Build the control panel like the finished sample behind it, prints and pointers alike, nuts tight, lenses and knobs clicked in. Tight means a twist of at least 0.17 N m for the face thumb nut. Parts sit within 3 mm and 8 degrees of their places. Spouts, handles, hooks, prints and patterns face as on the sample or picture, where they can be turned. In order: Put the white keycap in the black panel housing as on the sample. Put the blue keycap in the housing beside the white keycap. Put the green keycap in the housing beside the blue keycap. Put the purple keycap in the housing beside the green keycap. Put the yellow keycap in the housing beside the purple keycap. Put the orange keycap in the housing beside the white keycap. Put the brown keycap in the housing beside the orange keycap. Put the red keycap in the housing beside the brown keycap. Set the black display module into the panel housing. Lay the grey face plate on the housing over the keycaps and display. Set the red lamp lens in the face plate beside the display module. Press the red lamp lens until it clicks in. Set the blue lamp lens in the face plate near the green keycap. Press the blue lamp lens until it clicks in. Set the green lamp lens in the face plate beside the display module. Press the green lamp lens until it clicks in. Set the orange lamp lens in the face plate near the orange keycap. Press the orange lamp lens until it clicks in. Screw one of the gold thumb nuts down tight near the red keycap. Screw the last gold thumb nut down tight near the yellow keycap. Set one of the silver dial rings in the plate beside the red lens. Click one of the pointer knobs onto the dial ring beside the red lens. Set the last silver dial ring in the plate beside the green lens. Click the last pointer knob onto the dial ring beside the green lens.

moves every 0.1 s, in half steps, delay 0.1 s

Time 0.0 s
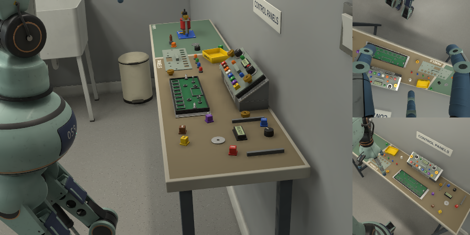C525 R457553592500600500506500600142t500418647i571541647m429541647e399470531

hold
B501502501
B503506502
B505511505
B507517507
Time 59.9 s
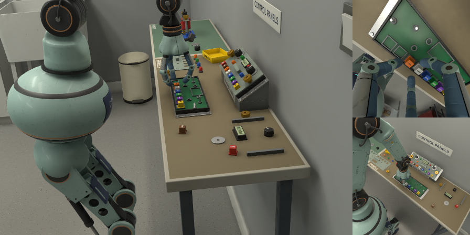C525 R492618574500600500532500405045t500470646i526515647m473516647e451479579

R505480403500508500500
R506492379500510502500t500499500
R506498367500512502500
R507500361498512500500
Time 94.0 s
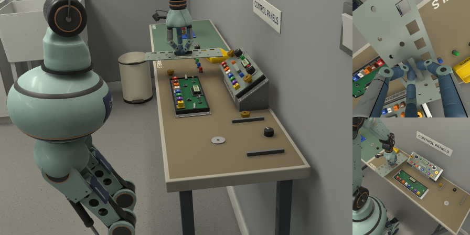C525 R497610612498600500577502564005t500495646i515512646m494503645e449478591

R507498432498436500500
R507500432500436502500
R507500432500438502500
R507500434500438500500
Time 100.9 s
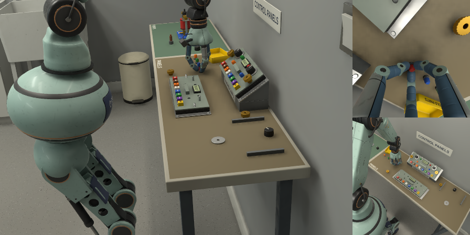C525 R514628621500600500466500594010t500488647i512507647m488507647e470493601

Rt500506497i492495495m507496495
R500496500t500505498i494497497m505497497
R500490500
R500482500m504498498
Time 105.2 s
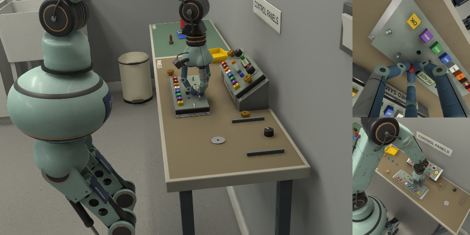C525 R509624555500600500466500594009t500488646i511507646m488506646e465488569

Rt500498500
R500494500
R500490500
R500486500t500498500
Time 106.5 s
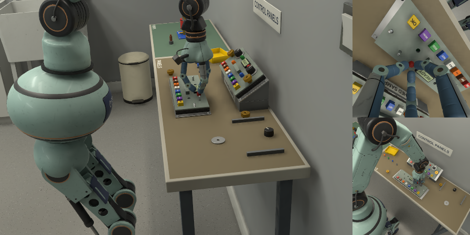C525 R509621555500600500466500594011t500487647i512507647m488507647e463486570

Rt500506500i495497500m505497500
Rt500505500i495497500m505497500
Rt500504499i495497499m505497499
Rt500509496i490494494m511494494
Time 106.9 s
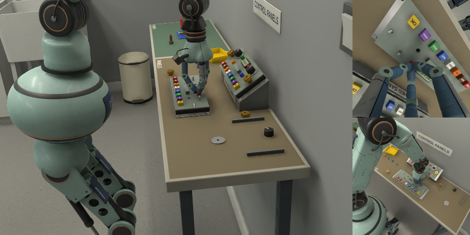C525 R509621555500600500466500594000t500493647i507504648m493504648e463486570

Rt500506497i494496496m506497496
R500502500
R500504500m505497497
R500506500
R500510500
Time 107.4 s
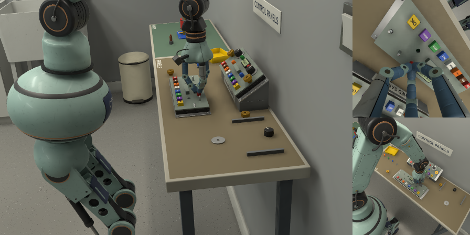C525 R509622555500600500466500594000t500494647i506504647m493504647e464487570

R500516500t500507496i491494495m509494495
R500524500t500507497
R500530500i492494495m508494495
R500532500
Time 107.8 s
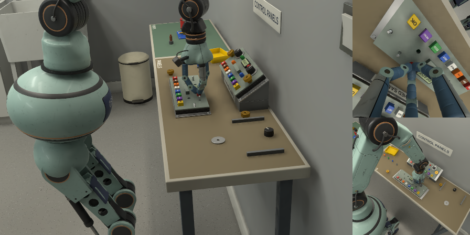C525 R509622555500600500466500594000t500495646i507505647m493505647e465487570

R500534500
R500530500m508494496
R500520502
R500508502
R500494502
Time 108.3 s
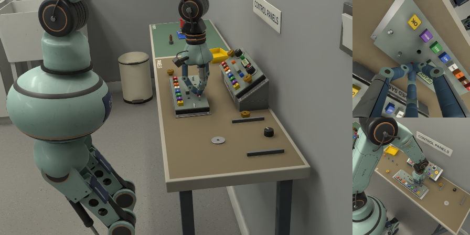C525 R509622555500600500466500594000t500495646i507506647m493505647e464487570

R500490500
hold
R500498500t500507496i491494495m509494495
Rt500508496i490493494m510493494
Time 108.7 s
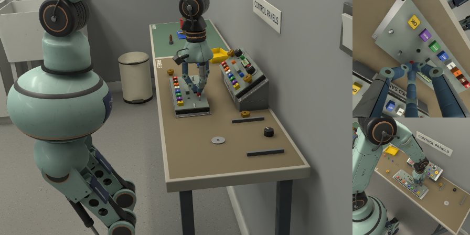C525 R509621555500600500466500594000t500494647i506505647m494505647e463486570

Rt500509495i489492493m511493493
R501494504t500506496i491494494m509494494
R500486510500502500500t500495499i502500498m498500498
R500480531500508500500t500483500i513507500m487507500
R503476560500514500500t500480500i517509500m483509500
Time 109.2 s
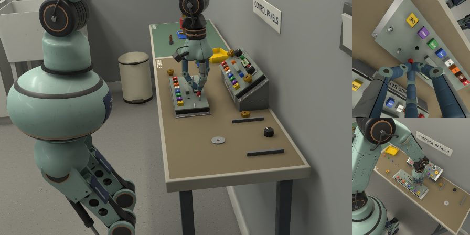C525 R509618558500600500469500595005t500489646i509505645m491505646e461485572

R507482591500520500500
R508492616500524500500
R505500627502528500500
R506500634502530500500m499501500
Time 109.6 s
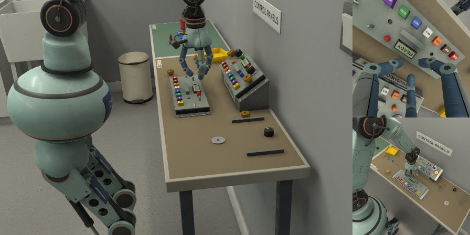C525 R511616581500600499486501599037t500473646i523513646m477513646e459483582

R506500634502530500500
R507502632502530500500
R508502634502530500500
R508502634502528500500
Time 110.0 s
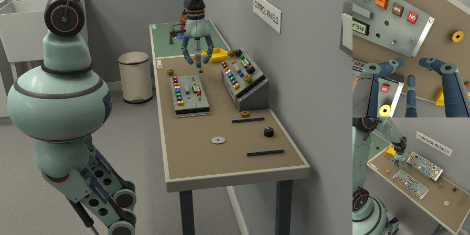C525 R512616610499600499508501600037t500473646i523513646m477513646e461485593

R506508624502526498500
R505518601502522498500
R504524572502518500500
R504522542502510500500
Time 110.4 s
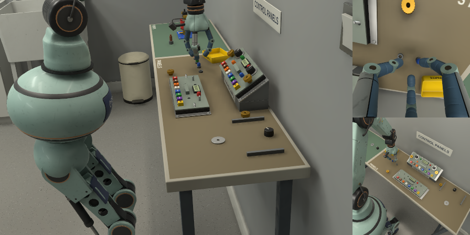C525 R513619632500600499525501597037t500473646i523513646m477513646e465490604

R503514517
R501506504
hold
hold
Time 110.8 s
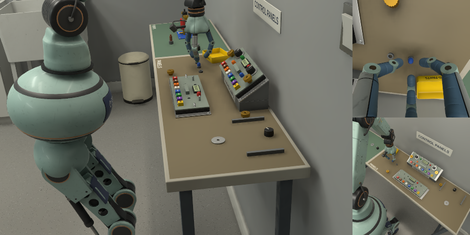C525 R513621634500600500526500596037t500473646i523513646m477513646e466492605

hold
R498510500t500505500i496498500m504498500
R498518498
R500526498t500505500m504498500
R500528498t500505500i496498500m504497500
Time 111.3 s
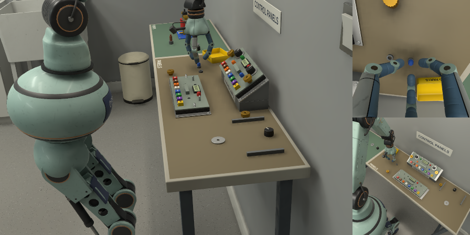C525 R513623634500600500526500597030t500477646i521512646m480512647e468493606

R500524500t500505500i496498500m504497500
R500516500t500505500m504497500
Rt500505500i496498500m504498500
Rt500505500i496498500m505498500
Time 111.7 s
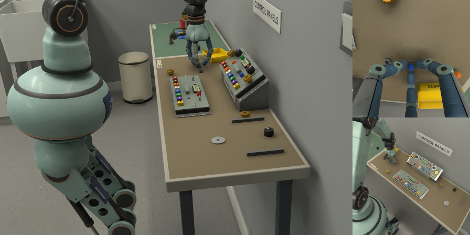C525 R513628634500600500526500597020t500483646i517510646m484509647e470495607

R500500500t500505500i496498500m505498500
Rt500505500i496498500m505497500
Rt500505500i496498500m505497500
Rt500499500i496497500m500499500
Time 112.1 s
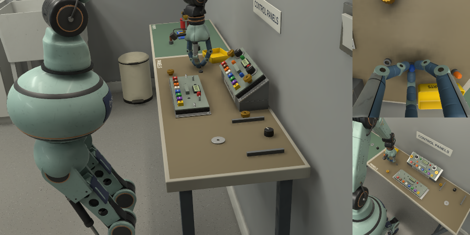C525 R513628634500600500526500597011t500488647i513508647m488507647e470495607

Rt500503498i497498498m504498497
Rt500506496i494496496m508495495
Rt500506497i495498497m507496496
hold
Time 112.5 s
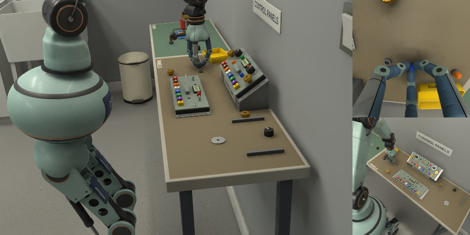C525 R513628634500600500526500597009t500489646i512507646m489506647e470495607

R500496500
R500490500i495497497
R500482500
R500478500
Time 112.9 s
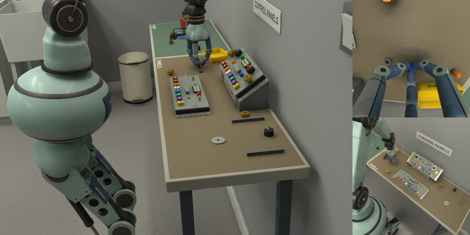C525 R513627634500600500526500597009t500489646i512507646m489506647e468494607

R500480500
R500484500
hold
hold
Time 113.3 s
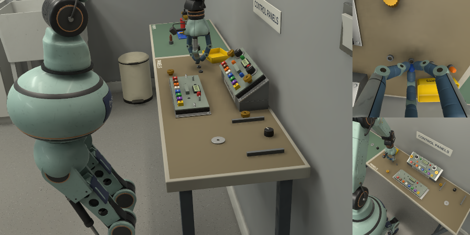C525 R513622634500600500526500597009t500489646i512507646m489506647e467492606

hold
R499492494500502500500
R498480481
R493464454500502500500
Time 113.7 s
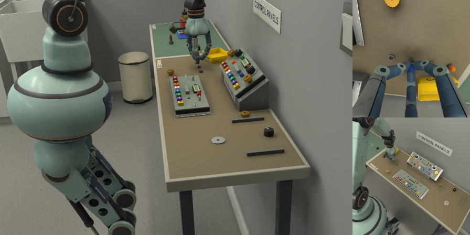C525 R513621632500600500527500596009t500489646i512507646m489506647e465491604

R488454424500504500500
R486464395500506500500
R482480376500508502500
R481494368500508502500t500506497i495496497m507496496
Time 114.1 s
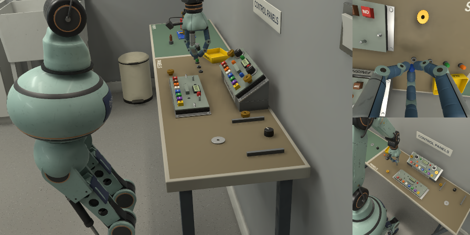C525 R510613611500600500531500595009t500489646i512507646m489506647e458483593

R481500370498508500500i494495497m508496496
R479500367498508500500t500507497i493495496
R480500366498508500500m508495496
R482500364498508502500
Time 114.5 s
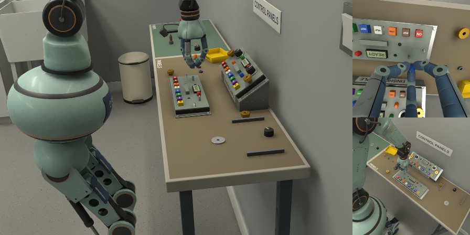C525 R506613583500600501537499593008t500489646i512507646m490506646e454480582

R481502368498508502500
R482510382498508502500
R486518397498508500500
R490532427
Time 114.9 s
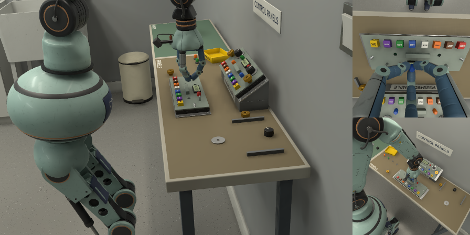C525 R502615557500600501542499591008t500489646i512507646m490506646e455481572

R494540458
R499534484498500502500t500506497i494496497m507496496
R501520496t500505498i495497498m506496497
R500508500
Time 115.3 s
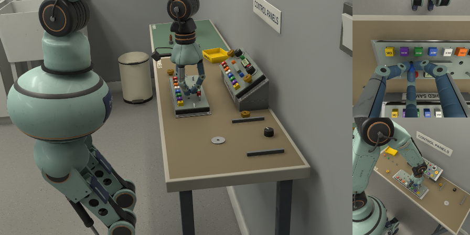C525 R502622552499600501543500590008t500489646i512507646m489506646e460485568

hold
hold
hold
R500502500
R500506500
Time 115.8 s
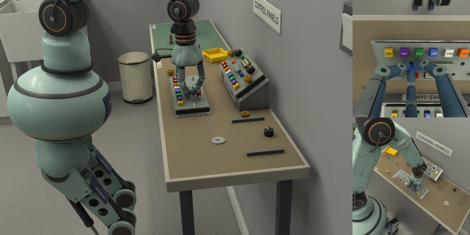C525 R502622552499600500543500590009t500489647i512507646m489506647e460485568

R500510500
R502508500
R502506500
R500504500
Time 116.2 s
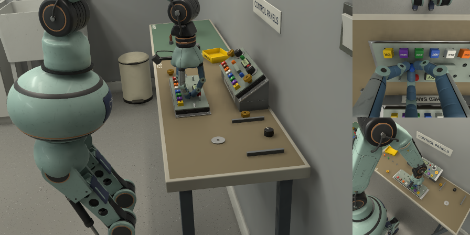C525 R502624552499600500543500590009t500489647i512507646m489506647e462486568

R500504500
hold
hold
Rt500504498i496498498m504497498
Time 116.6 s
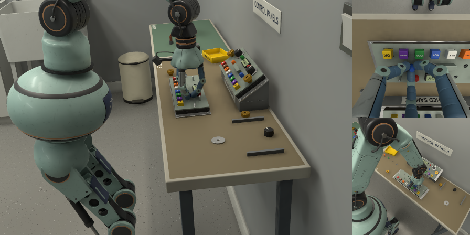C525 R502624552499600500543500590009t500489647i512507646m489506647e462486568

Rt500501499i499499499m501499499
Rt500499500i501501500m499501500
R500498500t500497500i503502500m497502500
R500494500t500497500i503502500
R500490500
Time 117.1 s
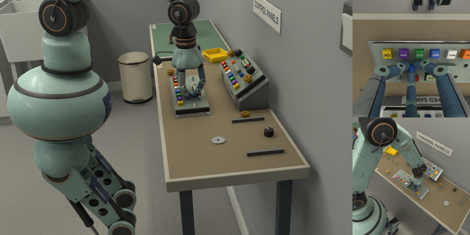C525 R502624552499600500543500590013t500487647i514508646m487507647e462486568

R500486500t500498500i500499500
R498484498t500498500i499499500
hold
R500498500
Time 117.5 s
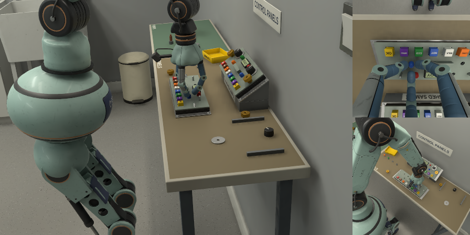C525 R502621551499600500543500590016t500484647i515508646m486508647e460484568

hold
hold
Rt500505500i496498500m505497500
hold
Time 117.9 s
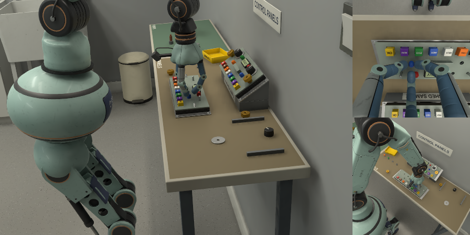C525 R502621552499600500543500590015t500484647i514507646m487508647e460484569

Rt500505500i496498500
Rt500505500i496498500m505497500
Rt500505500i496498500m505497500
Rt500505500i496498500m505497500
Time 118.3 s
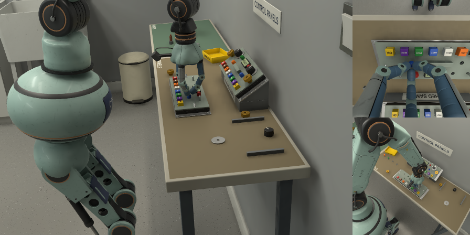C525 R502621552499600500543500590002t500491647i509505647m493504647e460484569

Rt500505500i496498500
R500502500t500503500m502498499
Rt500505497i494497497m507495496
R500504500t500506497i494496497m508495496
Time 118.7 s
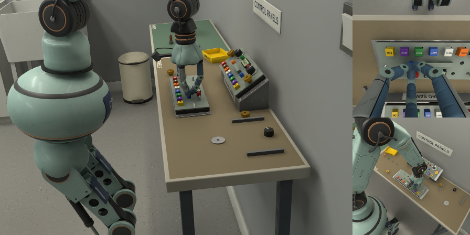C525 R502621552499600500543500590000t500493648i507504648m493504648e460484568

R500508500t500516490i481489486m521488485
R500514500t500519488i477487483m525485481
R500520500t500515492i482490488m520488487
R498528500t500510495i488493493m515491491
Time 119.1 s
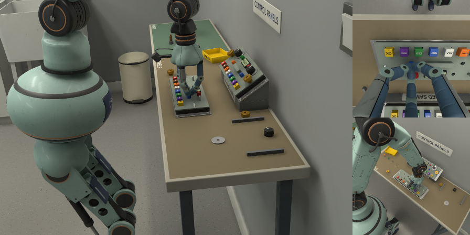C525 R502622552500600500543500590000t500494646i507504647m494503648e461485568

R498534498t500506497i492496495m510494494
R500538498i492495496
hold
R500528500
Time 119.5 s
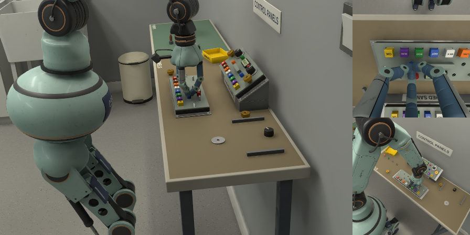C525 R502622552500600500543500590000t500495646i507505646m494505648e461485568

R500518500
R500506500
R500494500
R500494500
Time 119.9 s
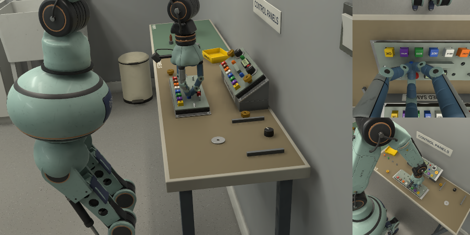C525 R502622552499600500543500590000t500494647i507504647m494504648e460485568

R500496500t500507497
Rt500508496i490495494m511493493
Rt500509496i489494494m512492493
R500498500t500509495m512492492
R501490506t500502497i496497496m505496495
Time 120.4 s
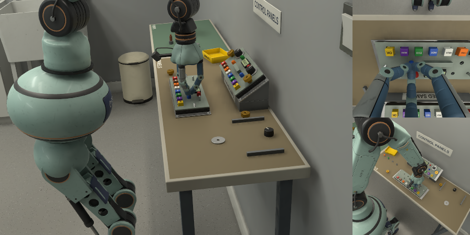C525 R502621552499600500543500590000t500494647i506504647m494504648e460484569

R500482518t500489499i508504499m492504498
R505478548t500481500i516509500m484509499
R509478577t500482501i516510501m483510500
R514486607
